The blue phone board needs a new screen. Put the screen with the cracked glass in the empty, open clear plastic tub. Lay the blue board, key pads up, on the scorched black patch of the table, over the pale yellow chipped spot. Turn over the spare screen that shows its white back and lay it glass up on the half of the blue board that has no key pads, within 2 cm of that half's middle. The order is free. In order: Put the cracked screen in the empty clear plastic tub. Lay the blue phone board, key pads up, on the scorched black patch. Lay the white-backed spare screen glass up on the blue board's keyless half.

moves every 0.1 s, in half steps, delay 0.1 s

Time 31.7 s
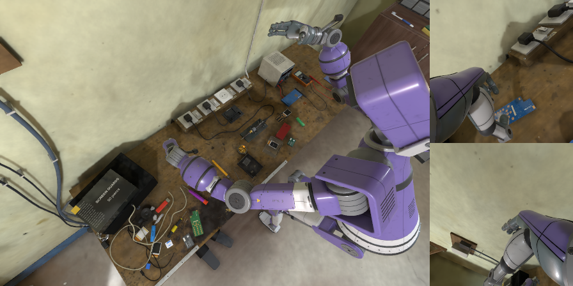C564 R574612418433483428426503567096t515488623i521606624m504606625r487607622e671674410 L467732349499600502550502413029t516484607i516422607m506457574r490460566e537674284

hold
L498518498
L498534498500502500500
L498534500
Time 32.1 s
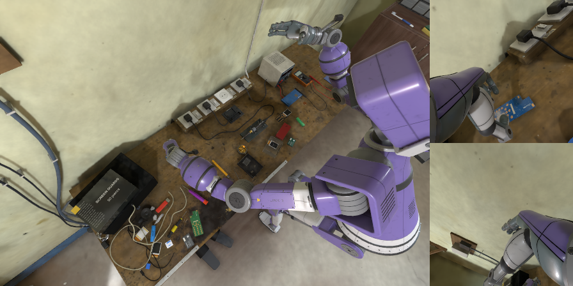C564 R574612418433483428426503567096t515488623i521606624m504606625r487607622e671674410 L467735349499600501549502413029t516484607i516422607m506457574r490460566e537674285

L498528498
L498524498
L500520500
L500518500
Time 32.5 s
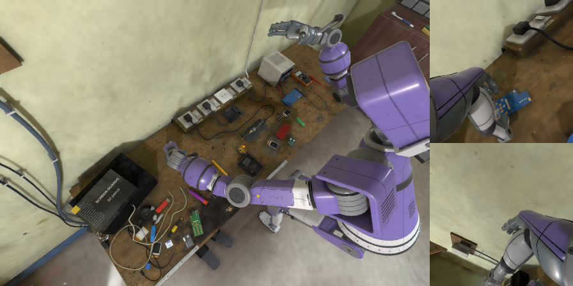C564 R574612418433483428426503567096t515488623i521606624m504606625r487607622e671674410 L467741349499600502549502413029t516484607i516422607m506457574r490460566e538674289

L500514500
L500508500
hold
hold
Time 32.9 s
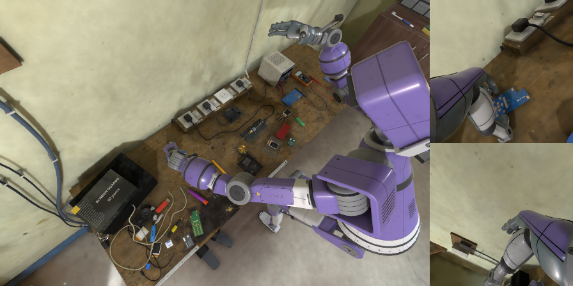C564 R575612417433483428426503567096t515488623i521606624m504606625r487607622e671674410 L467743349499600502549502413029t516484607i516422607m506457574r490460566e538674291

Lt500498500i500503500
Lt500495500i500505500
Li500505500
Lt500495500i500505500
Li501505500
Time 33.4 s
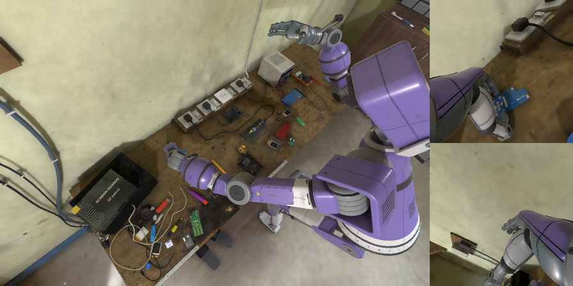C564 R574612418433483428426503567096t515488623i521606624m504606625r487607622e671674410 L467743349499600501549502413023t516480606i517427608m506457574r490460566e538674291

Lt500501500i500501500
Lt500498499i500503499m500500498r500500499
Lt500497499m500500497r500500497
Lt501496499i501504499m500500497
Lm500500497r500500497
Lm500500497r500500497
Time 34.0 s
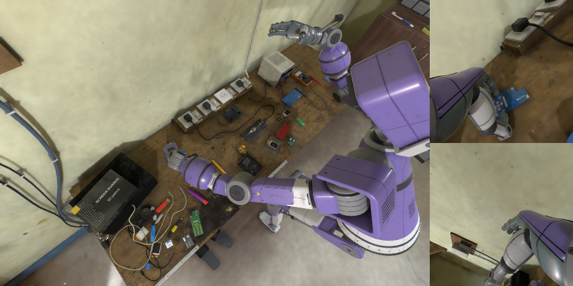C564 R574612417433483428426503567096t515488623i521606624m504606625r487607622e671674410 L467743349499600502549502413023t516480606i517428607m506457571r490460563e538674291

hold
Lt500497499m500500497r500499498
hold
L502500500
L500496500m500499498r500499499
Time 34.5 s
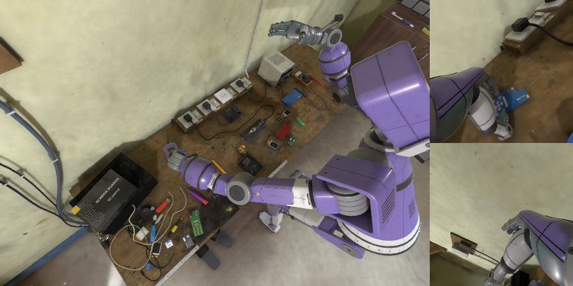C564 R574612418433483428426503567096t515488623i521606624m504606625r487607622e671674410 L466743349499600502549502413023t517480606i517428608m506456567r490459560e538674291

L500492500
L500486500
L500480500t500496499i501506498m500500498r500499498
L500474500
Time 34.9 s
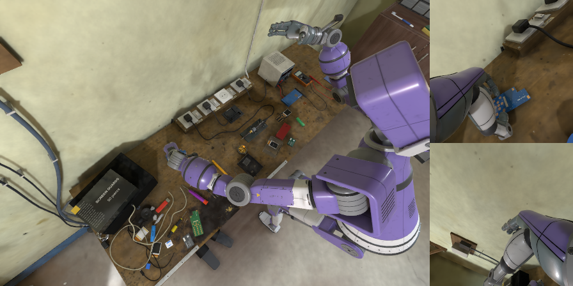C564 R574612418433483428426503567096t515488623i521606624m504606625r487607622e671674410 L467741349499600501549502413023t517480606i517427608m506456565r490458559e538674290

L502460498
L503446495
L516432485500496500500
L532428470500492500500
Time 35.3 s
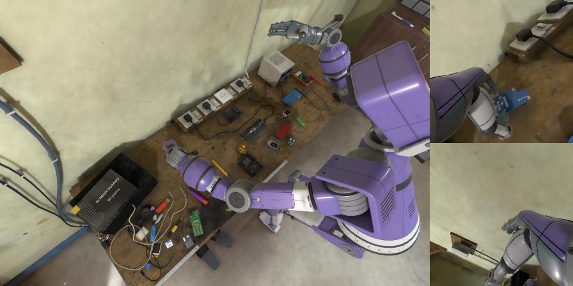C564 R574612418433483428426503567096t515488623i521606624m504606625r487607622e671674410 L467733348499600501549502413023t517480607i517428608m506456564r490457557e537674284

L556444446500488498500
L577464424502482498500
L591482412502478498500
L595492411500478498500
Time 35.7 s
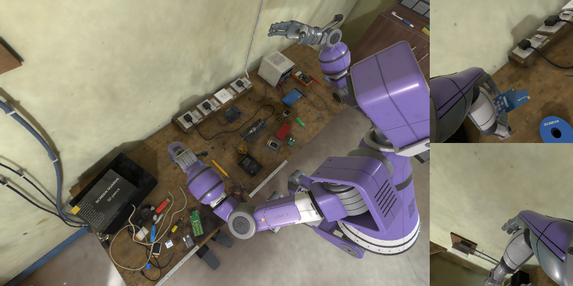C564 R574612418433483428426503567096t515488623i521606624m504606625r487607622e671674410 L478721338498600501557502418023t517480607i517428608m506456564r490457557e540674260

L588496418500480498500
L577498426500482498500e529438404
L576500433500484498500e537454419
L578502432500484498500e568506432
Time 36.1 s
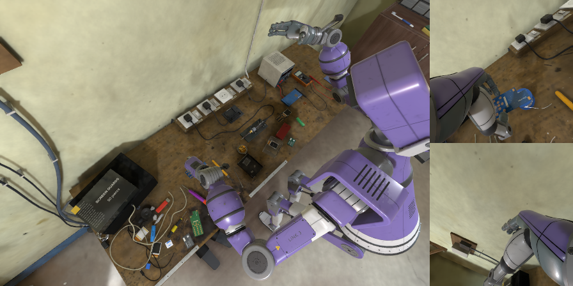C564 R574612418433483428426503567096t515488623i521606624m504606625r487607622e671674410 L497720320498600501569502427023t517480607i517428608m506456564r490457557e548665235

L579504426500480498500e593536436
L583504415500478498500e613534435
L590506410500478498500e627524436
L588512408498478498500e635514445
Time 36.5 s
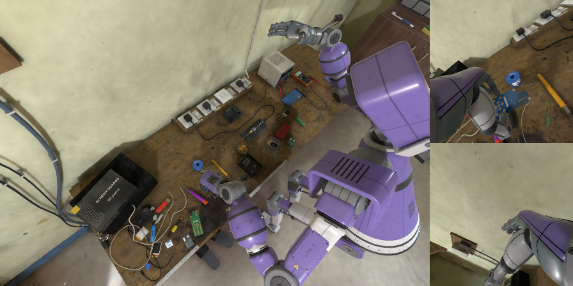C564 R574612418433483428426503567096t515488623i521606624m504606625r487607622e671674410 L514720305498600502578503437023t517480607i517428608m506456564r490457557e566668221

L585518413498478500500e637502457
L569536430498482500500e621502474
L549552451498486498500
L528556471498492498500
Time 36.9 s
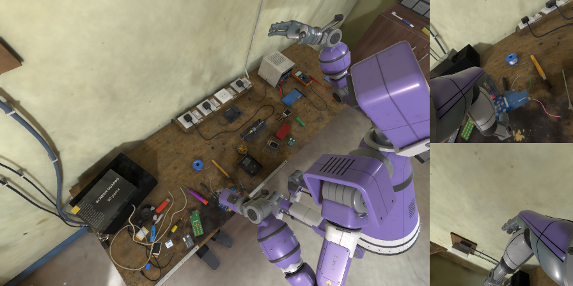C564 R575612417433483428426503567096t515488623i521606624m504606625r487607622e671674410 L532724288498600502586503449023t517480607i517428608m506456564r490457557e595670212

L512550486
L503532495
L500514500
hold
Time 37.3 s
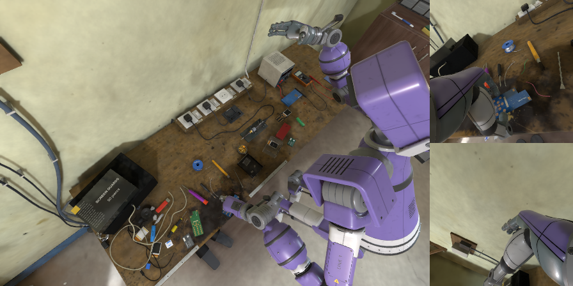C564 R574612418433483428426503567096t515488623i521606624m504606625r487607622e671674410 L536734285498600501588502452023t517480607i517428608m506456564r490457557e602673213

hold
L500512498
L500526498
L500528500
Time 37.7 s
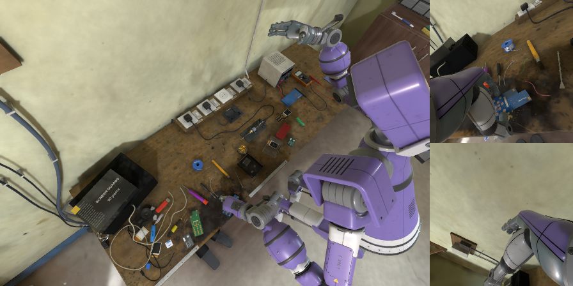C564 R574612418433483428426503567096t515488623i521606624m504606625r487607622e671674410 L536735285498600501588502452023t517480607i517428608m506456564r490457557e603673213

L500524500500498500500
L500520500
L502518500
L500514500
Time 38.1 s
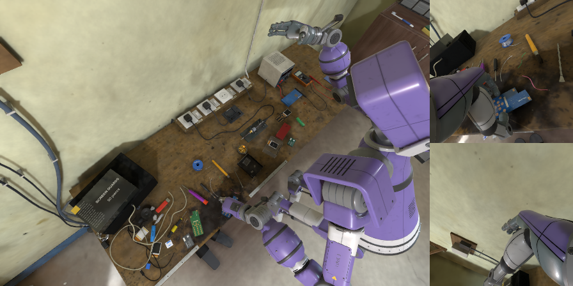C564 R574612418433483428426503567096t515488623i521606624m504606625r487607622e671674410 L536741284498600501588502453023t517480607i517428608m506456564r490457557e604676215

L500510500
L500506500
hold
hold
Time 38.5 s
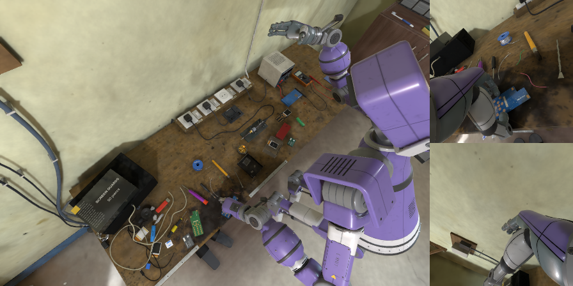C564 R574612418433483428426503567096t515488623i521606624m504606625r487607622e671674410 L536743285498600501588502453023t517480607i517428608m506456564r490457557e604677216

Lt500498499i500503499r500500499
Lt499500500i500501500r500499500
Lt500501500i500499500r500500501
Lt500502500i500498500r500500501
Lt500503500i500497500
Lt499504501i499495500m500501503r500501502
Lm500500506r500502504
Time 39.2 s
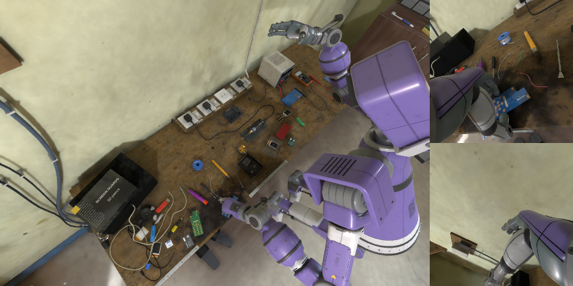C564 R574612418433483428426503567096t515488623i521606624m504606625r487607622e671674410 L536743284498600501588502453027t517482607i517425608m506456564r490457557e604677216

Lm500500506r500501505
Lm500500504r500501504
Lt500501500r500501502
Lt499502500
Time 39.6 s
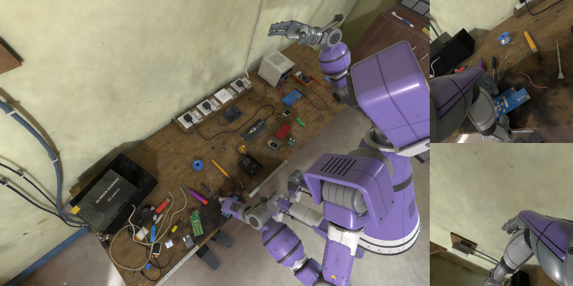C564 R574612418433483428426503567096t515488623i521606624m504606625r487607622e671674410 L536743285498600501588502453030t516484607i516422608m506456570r490459563e604677216

hold
Lt500501500
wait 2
R501496494501500496500 L500476500
R504492487505500493500 L498450498t501501500
R507490483509500490500 L489428496500498502500t501500500m500500502r500500501
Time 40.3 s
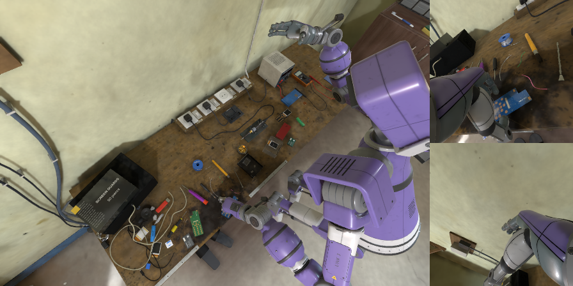C564 R574612417433485427426504567096t515488623i521606624m504606625r487607622e672673410 L536739284498600501588502453031t515485607i516422608m506456571r490459563e604676215

R507488481511500490500 L474416490501494504500r500500502
R507486479510500488500 L448412478501486506500t500499500m500500503
R506484477512500486500 L422412468501478508500
R508482472514500486500 L405410463500474512500r500500501e451484496
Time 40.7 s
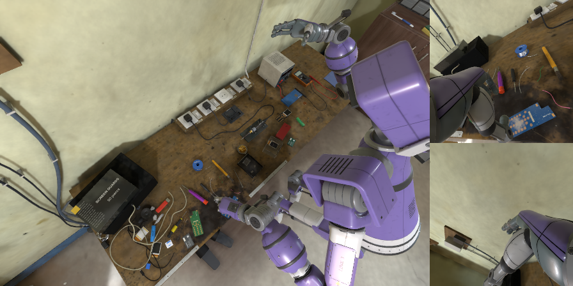C564 R576610412432496427427505568096t515488623i521606624m504606625r487607622e674669413 L528721281495600501591505460030t516485607i516422608m506457573r490459565e600670212

R508482472514500486500 L400412460500474512500
R509480468515500483500 L398412458500472512500
R511478466515500481500 L398414460500472514500
R510476464517500479500 L394410459500472514500
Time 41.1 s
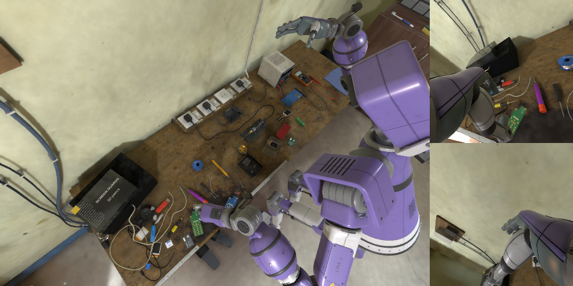C564 R578606406432512427427506569096t515488623i521606624m504606625r487607622e675661416 L506702272486599500597513479030t516484607i516422608m506456574r490459566e589667211

R510478464517500481500 L398414458500472514500
R511478466517500481500 L398414460500472514500
R509480468517500481500 L396412461500472514500e426464516
R507480470515500483500 L396412459500472514500e426454518
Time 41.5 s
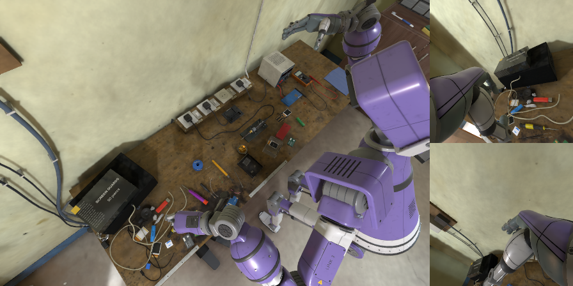C564 R580602399435530430429508570096t515488623i521606624m504606625r487607622e674649420 L484684263477597497597523499030t516484607i516422608m506456574r490459566e574664214

R507482470514498486500 L398414460500472514500
R508482472512498486500 L400414462498472514500
R504486477510500488500 L409424464498476512500
R505488479510500488500 L420432469500478510500
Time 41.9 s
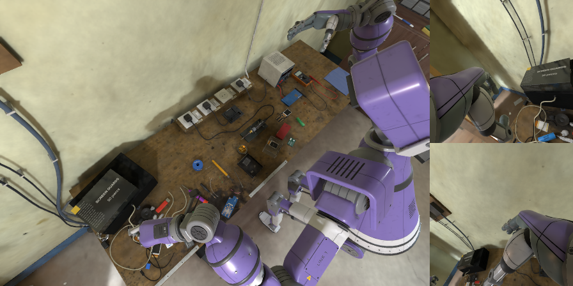C564 R582599393439544433429509570096t515488623i521606624m504606625r487607622e671640421 L462665254470595492593531518030t516484607i516422608m506456574r490459566e559654219

R505488483509500490500 L433444473500482510500
R504490485507500491500 L446456479497486509500
R504492487505500493500 L457466483499488506500
R503496491 L476482490499492504500
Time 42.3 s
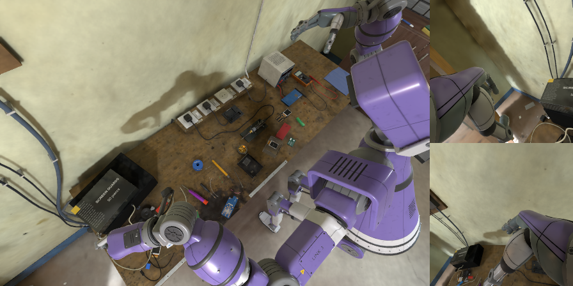C564 R583597389443552436430509571096t515488623i521606624m504606625r487607622e668633422 L449653249466593488588536530030t516484607i516422608m506456574r490459566e549644224

hold
hold
hold
R498500500502500500500
hold
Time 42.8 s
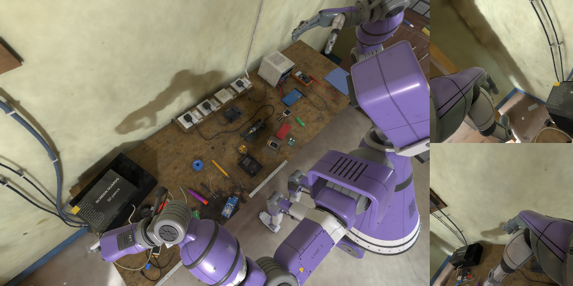C564 R583597388443552437430509571096t515488623i521606624m504606625r487607622e667631422 L447652248465593487587537532030t516484607i516422608m506456574r490459566e547641226

R500500500 Lt504498501i499497501m500500501
Lt528484504i500481506m499501515r500501507
Lt547464496i502460504m498471545r499492534
Lt547446482i506447491m498419543r495450553
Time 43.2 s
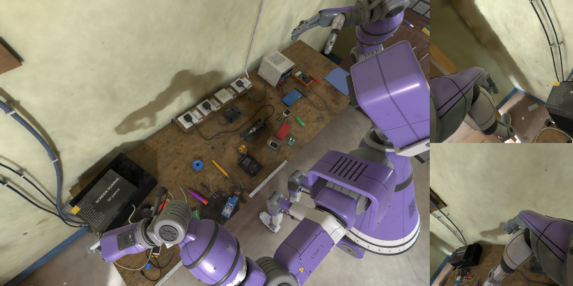C564 R583597389443553437430509571096t515488623i521606624m504606625r487607622e667631422 L447652248465593487587537532029t525480610i515415611m506458579r490460568e547641226

Lt522438469i509461487m499399512r493406529
Lt494446470i509479487m500427485r494408493
Lt484467479i505492493
Lt489488493i501500500m500495495
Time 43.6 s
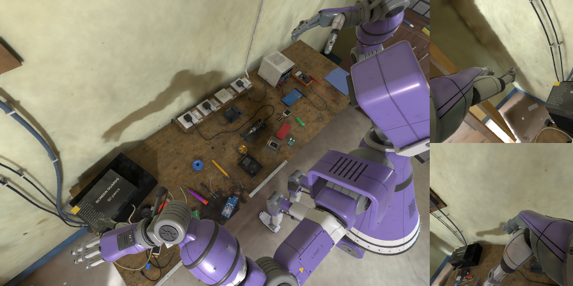C564 R583597389443553437430509571096t515488623i521606624m504606625r487607622e667631422 L447652248465593487587537532035t571410581i524361601m504358613r483373612e547641226

Lt496505505i494522518m500521512r500505505
Lt494521513i491555529m500569514r502544521
Lt484535513i492579521m501595481r505588504
Lt471543503i497566507m502573454r506587464
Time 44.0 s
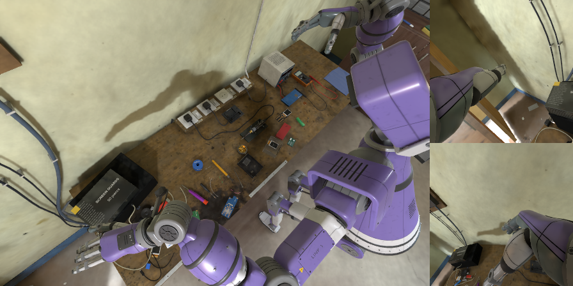C564 R583597389443553437430509571096t515488623i521606624m504606625r487607622e667631422 L447652248465593487587537532007t557406582i520384619m504384623r483372612e547641226

Lt472536496i501540496m501531460r505551447
Lt482521495i501512498
Lt490510496m500501497
Lt497503497i500498501m501501498r500500497
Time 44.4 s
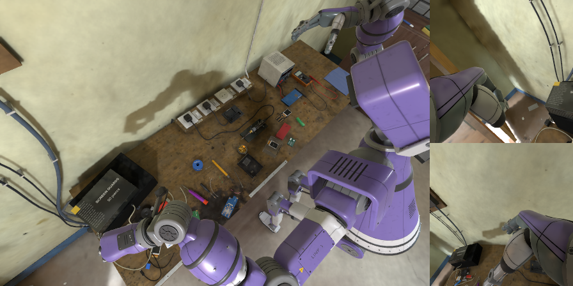C564 R583597389443553437430509571096t515488623i521606624m504606625r487607622e667631422 L447652248465593487587537532000t526451584i517449625m505456580r490460569e547641226

R500502500 L498502500t498502499i500502499m501500495
R500510500e496510501 L498510500t498502498i500504499e500510502
R498520502e494522501 L500520500e498526502
R498528502498500498500e492532503 L500528500t499501499e499540504
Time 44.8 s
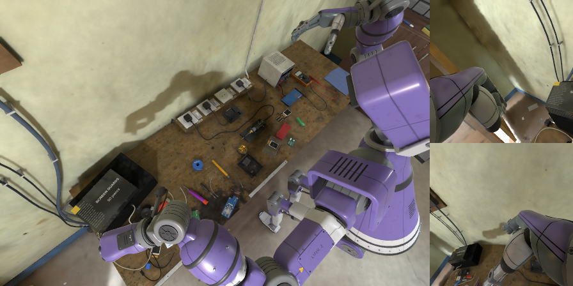C564 R583598389443553437430509571096t515488623i521606624m504606625r487607622e667632422 L446653248465593487587537532000t522455581i517450625m506457575r490460567e547642226

R498534500e492538503 L500536500e497548507
R498542500e497544505 L500544500e499550504
R500550500e499550506 L500550502e499554504
R500552502e497552507 L500550500e499560506
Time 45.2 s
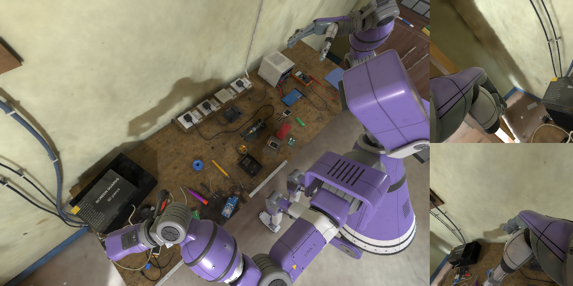C564 R583605389443553437430510571096t515488623i521606624m504606625r487607622e666640422 L446661248465593487587537532000t521456580i517452625m506456574r490460567e547651227

R500544502e495546507 L498544500e497556509
R498540500e493542505 L498542500e497552507
R500540500e495542507 L500542500e497550507
R500544500e495546507 L500544500e497554507
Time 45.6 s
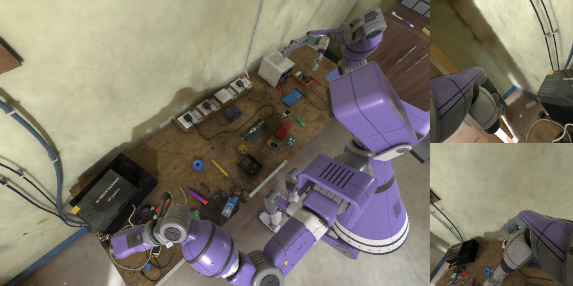C564 R583615389443553437430510571096t515488623i521606624m504606625r487607622e665650424 L446670248465593487587537532000t521456580i517452625m506456574r490460567e546663228

R500542500e493542507 L500540502e495554509
R498540500e493542507 L500540502e495554509
R498540500e493542507 L500542500e497552509
R500540500e493542507 L500542500498500498500e497550509
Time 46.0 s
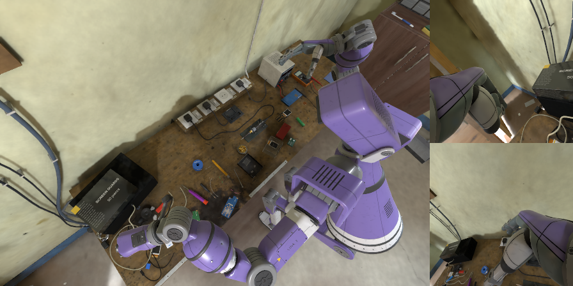C564 R583625389443553437430510571096t515488623i521606624m504606625r487607622e664659425 L446680248465593487587538532000t521456580i517452625m506456574r490460567e546675230

R500534500e493536507 L498534500e495544507
R500540500e493540509 L500540500500500500500e497552507
R500542500e491542510 L500540500e495556509
R500542500e491544510 L500542500e496558511
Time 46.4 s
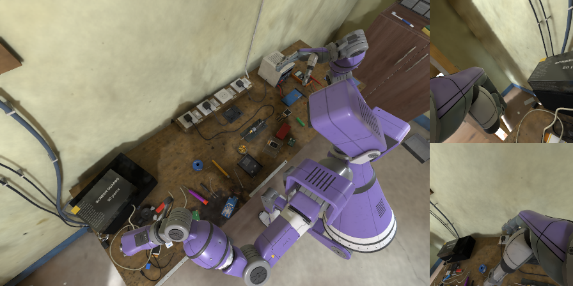C564 R583633389443553437430510571096t515488623i521606624m504606625r487607622e662668427 L446688248465593486587537531000t521456580i517452625m506456574r490460567e545686231

R500540500e491540510 L500540500e496554511
R500538500e491538510 L500538500e495552509
R500538500e491538510 L500538500e493552509
R500538500e491540510 L500540500e494554511
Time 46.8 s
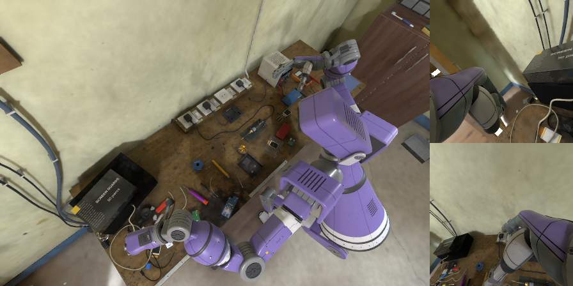C564 R583642389443553437430510571096t515488623i521606624m504606625r487607622e660677429 L446697248465593487587537531000t521456580i517452625m506456574r490460567e544698233

R500538500e491538510 L500538500e494554511
R500540500e492540512 L500540500e494556511
R500542500e492542512 L500542500e494558511
R502542498e492542512 L500542500e494560513
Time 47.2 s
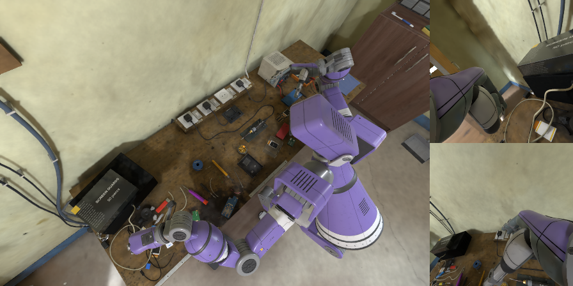C564 R583650389443553437430510571096t515488623i521606624m504606625r487607622e659685431 L446705248465593487587537531000t521456580i517452625m506456574r490460567e543710236

R502542498e492542512 L500542498e494560515
R502536498e493536509 L500538498e494556513
R502528498e493530509 L502530500e492550513
R502522498e493522507 L502522500e492542512
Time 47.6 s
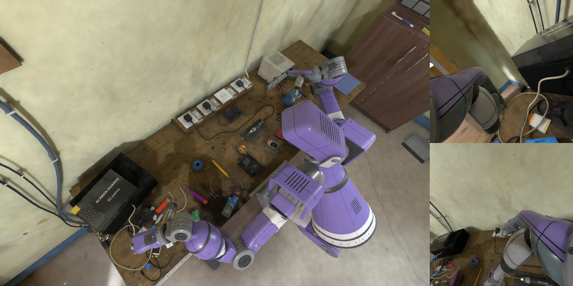C564 R583659389443553437430510571096t515488623i521606624m504606625r487607622e657694433 L446714248465593487587537531000t521456580i517452625m506456574r490460567e542722239

R502512500 L500512500e493526509
L500504498
R500500500500498502500 L500500498502500502500
L500502500
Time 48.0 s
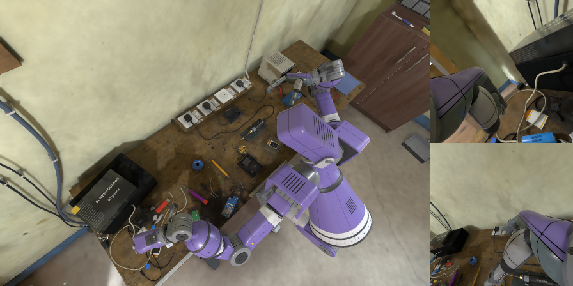C564 R583662389443553437430510571096t515488623i521606624m504606625r487607622e656696434 L446717248465593487587537531000t521456580i517452625m506457574r490460567e540728241

R500502500500500500500 L500502502500500500500
R500502500
L495506505500500498500
L482518515501500496500
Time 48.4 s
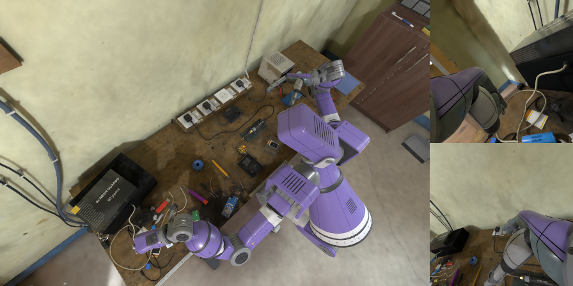C564 R583662388443553437430509571096t515488623i521606624m504606625r487607622e656697434 L447717248465593487587538532000t521456580i517452625m506456574r490460567e540728241

L470530525503500493500
L464542530503502491500
L468550528502502489500
L477554520503500491500
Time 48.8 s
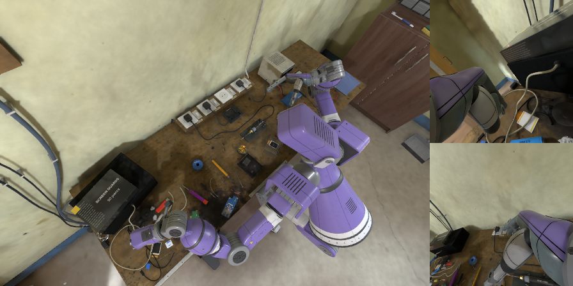C564 R583662389443553437430509571096t515488623i521606624m504606625r487607622e656697434 L441723252469594489589533532000t521456580i517452625m506457574r490460567e538725242

L484552511501500496500
L491546506501500496500
R500500500 L496536503
L500528500
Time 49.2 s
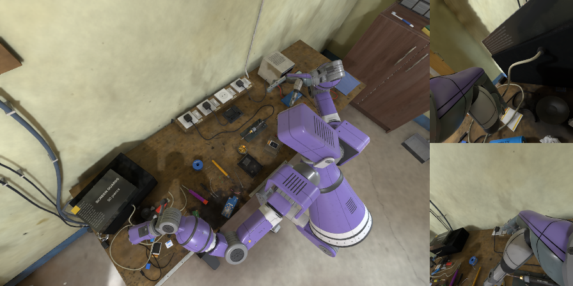C564 R583662389443553437430509571096t515488623i521606624m504606625r487607622e656697434 L437734255474596490591528532000t521456580i517452625m506457574r490460567e537725243

L500524500
L500516500
L500510500
hold
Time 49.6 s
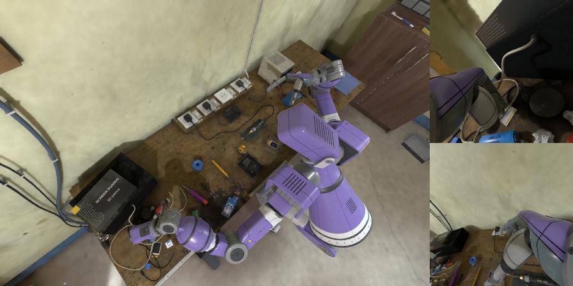C564 R583662389443553437430509571096t515488623i521606624m504606625r487607622e656697434 L437738255474596490591528532000t521456580i517452625m506457574r490460567e538727243

L497506496
L492506491i500501500
L489506486
L487506482
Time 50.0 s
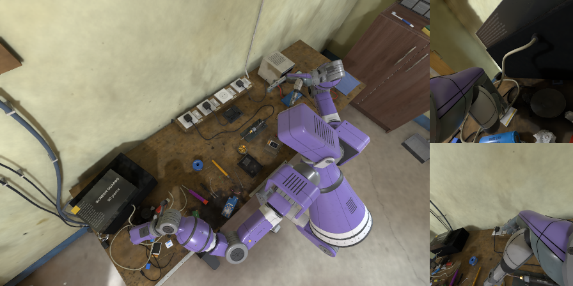C564 R583662389443553437430509571096t515488623i521606624m504606625r487607622e656697434 L437738255474596490590528532000t521456580i517453624m506457574r490460567e538727243

L485506482i500498501
L485506484
L490506488i499497501
L494506491i499496501
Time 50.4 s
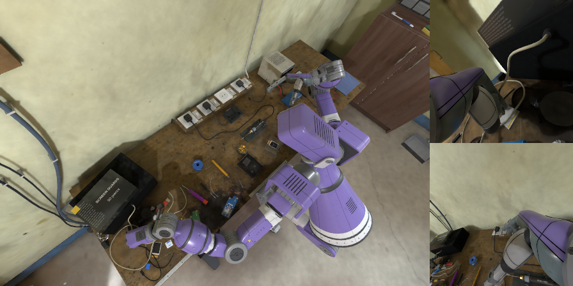C564 R583662389443553437430509571096t515488623i521606624m504606625r487607622e656697434 L434738251474596490590528532000t521456580i518454624m506457574r490460567e536725243

L497504496
L500496500
L503488504i499496501
L505480505
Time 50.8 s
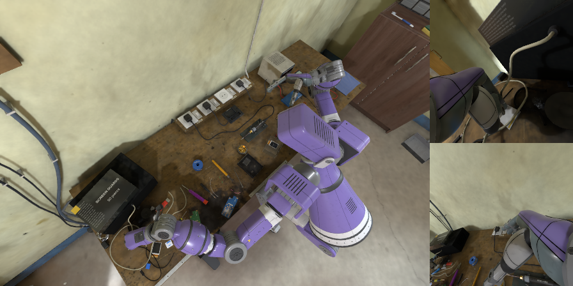C564 R583662389443553437430509571096t515488623i521606624m504606625r487607622e656697434 L433738250474596490591528532000t521456580i517454624m506457574r490460567e536724243

L505480505i500498501
hold
L500496502
hold
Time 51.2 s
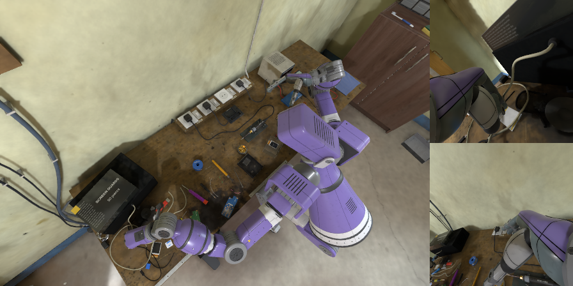C564 R583662389443553437430509571096t515488623i521606624m504606625r487607622e656697434 L434735251474596490591528532000t521456580i517452625m506457574r490460567e536723243

L500500500
L504502501
L510502511
L515504516
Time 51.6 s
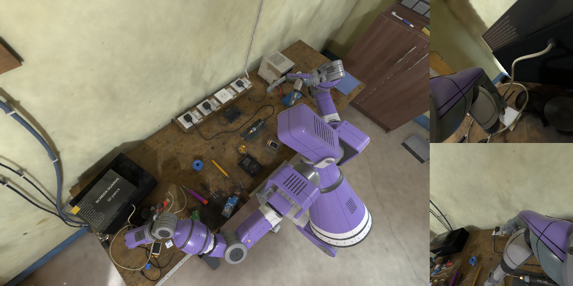C564 R583662389443553437430509571096t515488623i521606624m504606625r487607622e656697434 L435735252474596490591528532000t521456580i517452625m506457574r490460567e536724243

L515508518
L512512512
L507516507
L502516502
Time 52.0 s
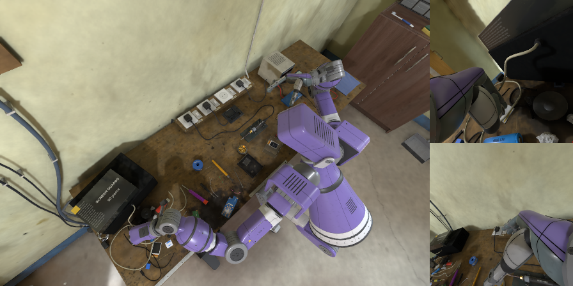C564 R583662389443553437430509571096t515488623i521606624m504606625r487607622e656697434 L438737255474596490590528532000t521456580i517452625m506457574r490460567e537726243

L500514500
L500510500
L500508500i500501500
L495508495
